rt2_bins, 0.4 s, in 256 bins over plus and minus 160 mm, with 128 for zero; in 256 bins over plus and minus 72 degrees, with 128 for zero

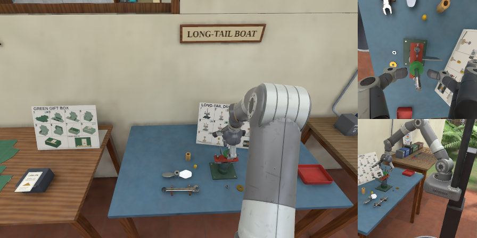R 648 -132 198, 7 1 -100, 100 3 7, 43, tips 0 -34 158, 30 122 160, 0 32 160, -30 125 157. Base. Camera 26 154 927, 78 -2 -63, -3 -100 0

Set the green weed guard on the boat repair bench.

0 129 123 111 127 128 127 182 128 128 128 128 128 128 128 128 128 128 128 128 128 128 128
